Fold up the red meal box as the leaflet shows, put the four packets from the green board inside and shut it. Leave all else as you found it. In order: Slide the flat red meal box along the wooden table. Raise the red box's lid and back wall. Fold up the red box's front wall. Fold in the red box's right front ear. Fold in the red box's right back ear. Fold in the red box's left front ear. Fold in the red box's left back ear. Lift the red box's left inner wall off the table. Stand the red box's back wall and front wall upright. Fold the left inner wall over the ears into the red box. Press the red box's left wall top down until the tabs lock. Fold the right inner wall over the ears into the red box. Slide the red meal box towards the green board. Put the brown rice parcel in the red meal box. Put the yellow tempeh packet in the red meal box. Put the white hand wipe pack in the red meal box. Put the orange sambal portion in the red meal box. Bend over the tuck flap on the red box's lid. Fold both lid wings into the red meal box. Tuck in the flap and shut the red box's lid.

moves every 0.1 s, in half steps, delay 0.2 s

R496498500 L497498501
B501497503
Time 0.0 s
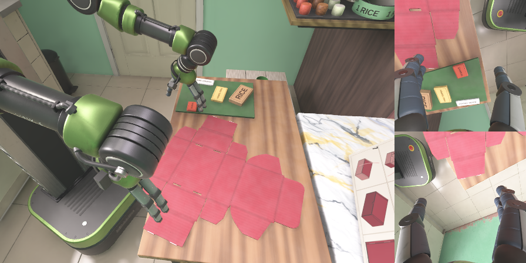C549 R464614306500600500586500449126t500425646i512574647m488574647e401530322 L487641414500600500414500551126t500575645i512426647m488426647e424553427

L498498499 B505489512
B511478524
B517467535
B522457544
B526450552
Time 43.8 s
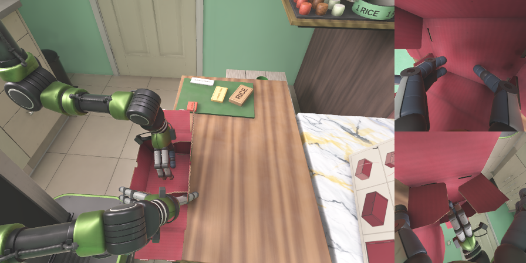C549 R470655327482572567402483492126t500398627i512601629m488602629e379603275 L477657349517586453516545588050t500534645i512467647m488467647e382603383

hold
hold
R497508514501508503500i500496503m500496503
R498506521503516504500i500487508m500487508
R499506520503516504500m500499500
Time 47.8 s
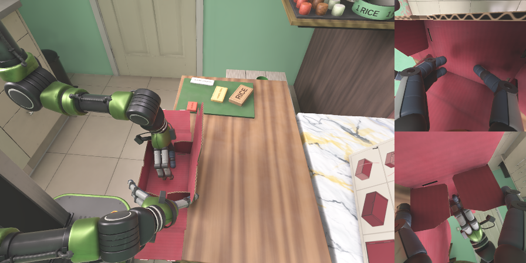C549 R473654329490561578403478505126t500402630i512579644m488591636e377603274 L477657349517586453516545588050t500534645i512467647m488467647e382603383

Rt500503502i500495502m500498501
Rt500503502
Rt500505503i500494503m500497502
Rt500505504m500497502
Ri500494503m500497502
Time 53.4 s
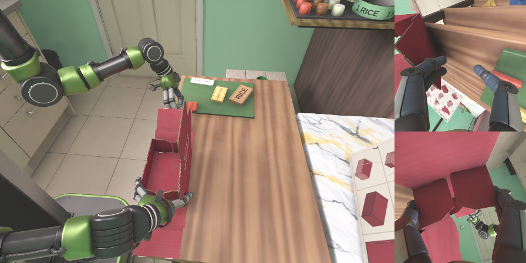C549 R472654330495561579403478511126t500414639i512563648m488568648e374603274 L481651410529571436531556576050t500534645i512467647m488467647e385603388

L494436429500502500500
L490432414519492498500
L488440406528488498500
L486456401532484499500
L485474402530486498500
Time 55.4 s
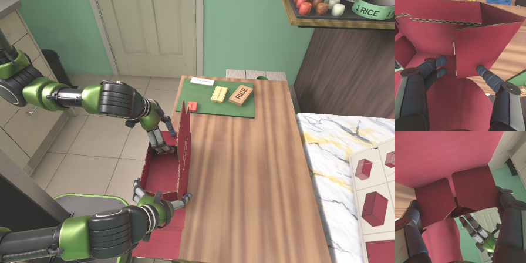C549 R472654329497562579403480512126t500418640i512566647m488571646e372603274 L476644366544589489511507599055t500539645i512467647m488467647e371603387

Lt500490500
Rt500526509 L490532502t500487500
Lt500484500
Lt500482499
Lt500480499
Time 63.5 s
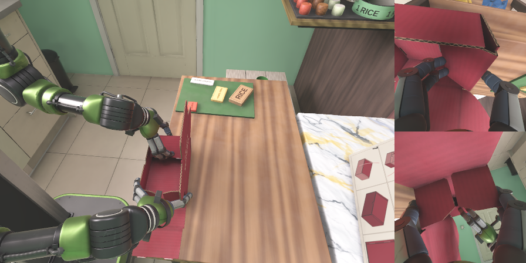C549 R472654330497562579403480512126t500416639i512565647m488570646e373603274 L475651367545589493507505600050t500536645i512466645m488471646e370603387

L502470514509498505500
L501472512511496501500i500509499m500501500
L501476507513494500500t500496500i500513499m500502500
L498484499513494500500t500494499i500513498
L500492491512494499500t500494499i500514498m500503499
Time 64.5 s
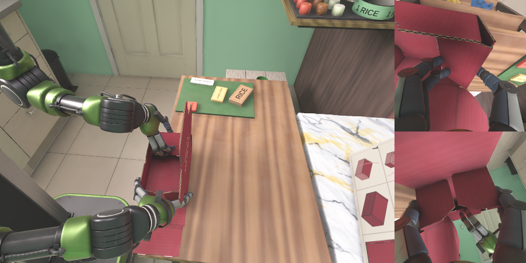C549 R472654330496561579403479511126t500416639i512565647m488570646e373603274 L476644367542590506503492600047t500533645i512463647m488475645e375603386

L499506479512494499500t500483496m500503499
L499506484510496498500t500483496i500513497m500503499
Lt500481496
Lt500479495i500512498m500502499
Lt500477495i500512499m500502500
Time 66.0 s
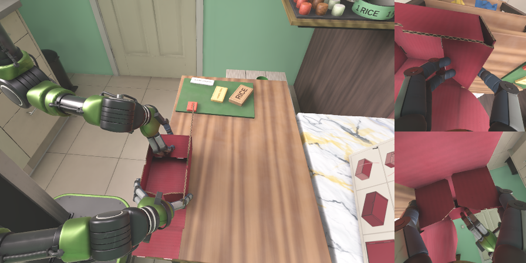C549 R472654329497561579403479512126t500416639i512565647m488570646e372603274 L476646366541591497507500600035t500533645i512476645m488485643e373603386

L496500512459520501500t500472491i500515496m500508498
L497500510466516501500i500516495m500508498
L498500508470514501500t500477492i500517494
L498502508475512501500t500484495i500512496m500501499
L499502506479512501500t500491498i500507498m500497501
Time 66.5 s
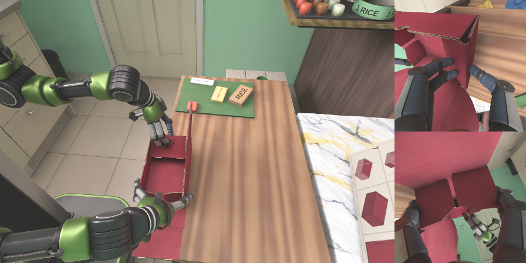C549 R472654329497561579403480512126t500416639i512565647m488570646e373603274 L475646369536586463521531593021t500524643i512480645m488491642e366602385

L499500506484510501500t500497500i500503499m500494502
Lt500500501i500501500m500492503
Lt500502501i500499500m500492502
Lt500502501m500493502
Li500497500m500495501
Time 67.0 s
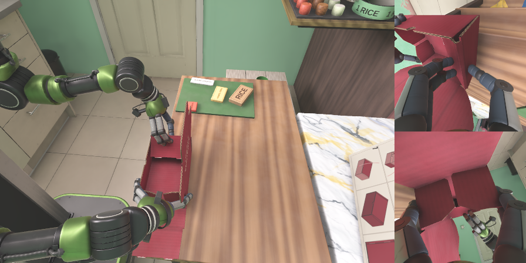C549 R472654329497561579403480512126t500416639i512565647m488570646e373603274 L475646371532579447528546584023t500523644i512480645m488486644e366602383

Lt500500501i500496501m500495501
Lm500496501
Lt500498501
L499500497498500499500
Rt500523509i500474504m500485505 L501500494501498498500t500496500
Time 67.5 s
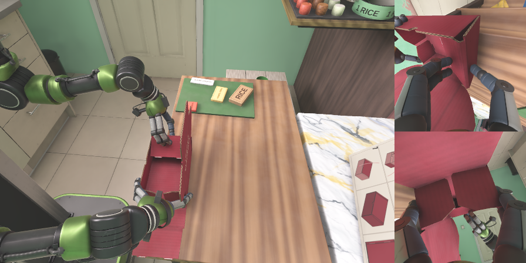C549 R472654330497562579403480512126t500416639i512565647m488570646e373603274 L475646371532578447528546584033t500527646i512477646m488477646e366602383

L501502489505496498500
L500502482512494499500
L499502479514494498500t500495499
L498502477514494498500
L500504478514494498500t500492498
L499504479512494499500t500490498
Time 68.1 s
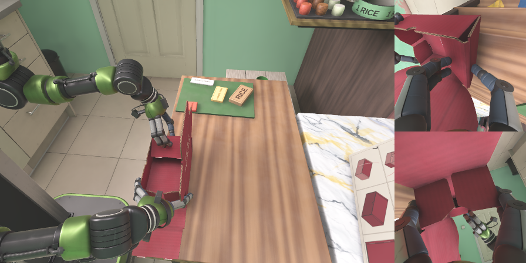C549 R472654329497562579403480512126t500415639i512564648m488570647e373603274 L475646370534581452525541588036t500529647i512476646m488476646e366602384

Lt500488498
Lt500486497
Lt500485497
Lt500484497
Lt500483496
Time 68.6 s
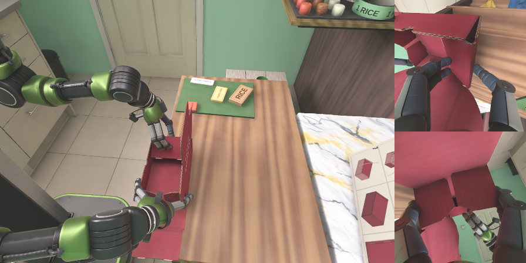C549 R472654329497562579403480512126t500415639i512564648m488570647e372603274 L475647369536585461522533592038t500532646i512476646m488476646e366602385

Lt500482496
Lt500482496
Lt500481496
hold
Lt500481495
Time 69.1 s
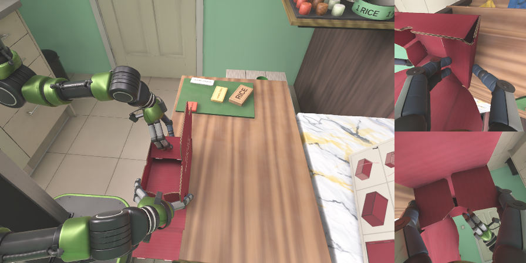C549 R472654329497562579403480512126t500415639i512564648m488570647e372603274 L475647369536585461522533592036t500529646i512476646m488476646e366602385

Lt500481495
Rt500523509i500476503m500487504 Lt500480495
Rt500518508i500480503m500491503
Rt500515507i500482503m500493502 Lt500480495
Rt500513507i500484503m500494502
Rt500512506i500485503m500495502
Rt500512506i500486503m500497502
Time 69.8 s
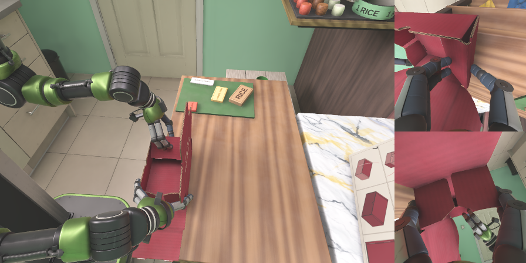C549 R472654329497562579403479512126t500415639i512564648m488571647e372603274 L475647369536585461522533592033t500526646i512476646m488476646e366602385

Ri500487502m500497501
Rt500511505i500488502
Lt500481494
Ri500488503
hold
Rt500506504i500493502m500498501 L499500488
Rt500501500i500499500m500499500 L499500488498502499500t500482495
Rt500499499i500501500m500501500 L500500491
Rt500499499i500502500m500503500 L500500491500500500500
Rt500502501m500503500 L501500494t500487496i500502500
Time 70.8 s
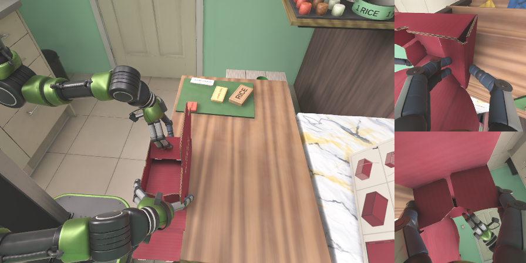C549 R472654329497561579403480512126t500412637i512565647m488572646e372603274 L475646369536585461522533592029t500523645i512476646m488476646e366602385

Lt500490497
Rt500506503 Lt500491498i500505500
Rt500503502i500499500m500496501 Lt500493498
Rt500505504i500496501m500494502 Lt500494498i500506499
Lt500495498i500506499
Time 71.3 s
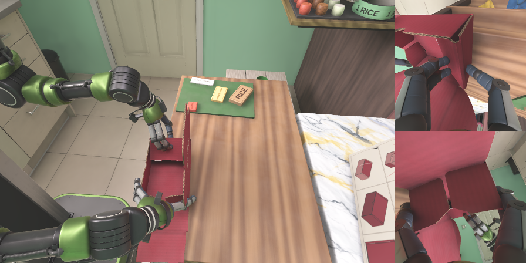C549 R472654329498561579403479513126t500406633i512568647m488575646e372603274 L475647369536585462521532592027t500518644i512472647m488476646e366602385

Lt500496499i500507499
Rt500507504i500499500 Lt500496499i500507499
Ri500501500 Lt500496499
R498498499500500500500i500501500 L498498499500500500500t500496499
R498498499 Lt500496499i500506498
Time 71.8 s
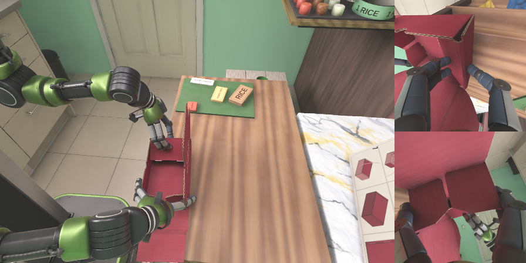C549 R472654329498561579403479513126t500405633i512565648m488570648e372603274 L475647368536585462521532592029t500521645i512475647m488476646e366602385

Ri500499500 Lt500496499
Rt500504503i500498501m500498501 L498500499t500497499
Lt500498499
Ri500498500 L500500500499500502500
L509498500499498515500
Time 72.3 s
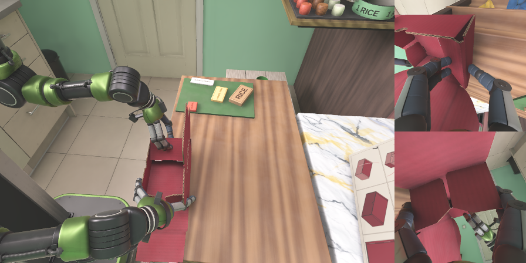C549 R472654329498561579403479514126t500408634i512566647m488570648e372603274 L475646368536585462521532592029t500522645i512476647m488476646e366602385

Ri500499500 L520496501498494530500t500498500
L536496500499494551500i500504499
L546496499501496568500
Ri500499500 L549496496501500577500t500498500i500501500
Rt500503502 L548494493502500575500i500498500
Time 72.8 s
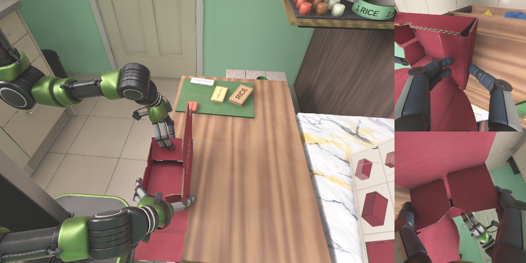C549 R472654329498562579403479514126t500408634i512565648m488570648e372603274 L477647369525589462514536592029t500524645i512479646m488476646e376603384

Rm500499500 L535492493500500556500i500496501
Ri500501500 L521492490501500534500t500497499
Rt500502502m500501500 L506494488t500496499
Ri500502500 L499498484t500495498
R495500504t500502502m500502500 L497498483t500493498
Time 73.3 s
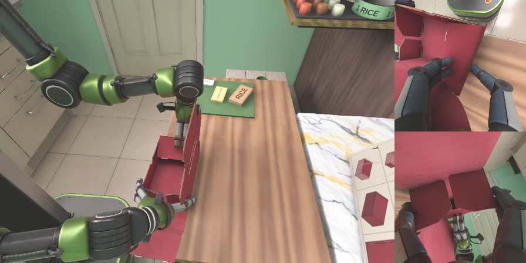C549 R473654329499562579403479515126t500407634i512564648m488569648e372603274 L485646368484591463496537593033t500527646i512477646m488476646e409598381

Rt500507504i500498501m500498501 L497500483
L498500486t500490498
Lt500488498
Ri500499500 Lt500487498
Rt500506504 Lt500486497
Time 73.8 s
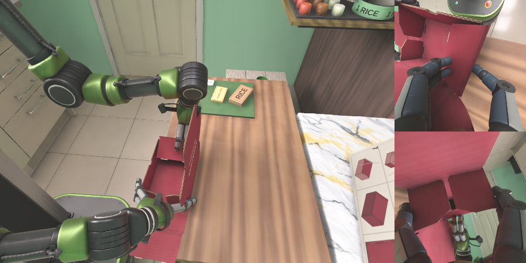C549 R473654328499562579403479515126t500405632i512565648m488572648e371603274 L485646366482591463496536593037t500531646i512477647m488476646e411597380

Lt500485497
Lt500484497
L496502494495504493500t500493499i500501500m500501500
L490502497492508476500t500486496i500509498m500509498
L484504501490512459500t500476491i500518494m500517494
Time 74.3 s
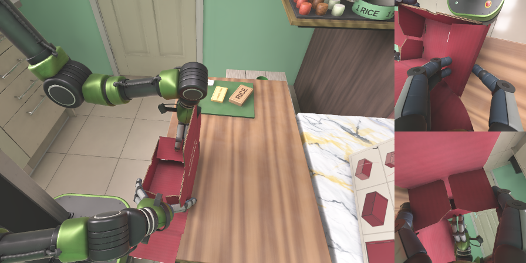C549 R473654328500561579403479516126t500406633i512563648m488571648e371603274 L485646366482591464495536593036t500530646i512477647m488476646e411597380

L480506503493514447500t500465484i500524490m500524490
L482506500503516441500t500469486i500518492m500518492
L484508496515512440500t500473488i500516494m500517494
L488508494526506441500t500474489m500514495
L488510492532500447500m500510497
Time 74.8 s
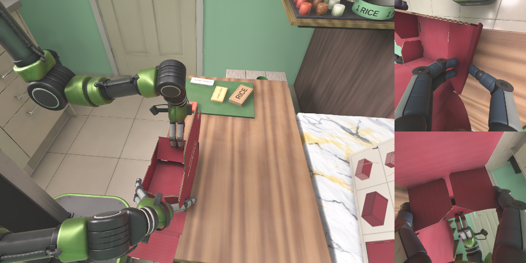C549 R472654328499561579403479515126t500406633i512563648m488572648e371603274 L484647367503592462512538592017t500522643i512488643m488488643e395602382

L489514490534496455500t500476490i500513496
L494518490533492465500t500480492i500510498m500503499
L496516491529492474500t500484494i500507499
Lt500492499i500502501m500501501
Lt500498502i500498502m500498502
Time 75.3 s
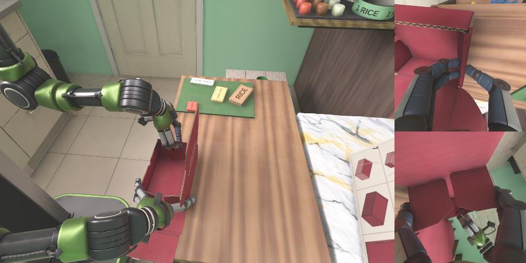C549 R472654329499561579403479514126t500406633i512564648m488573647e372603274 L482648367535592481521512597004t500515641i512493642m488494642e377603384

Lt500501502i500496502m500496502
Lt500502502i500496502m500495502
L499504497500500500500t500501501i500496502m500494502
Lt500501501i500497501m500494502
Lt500501500
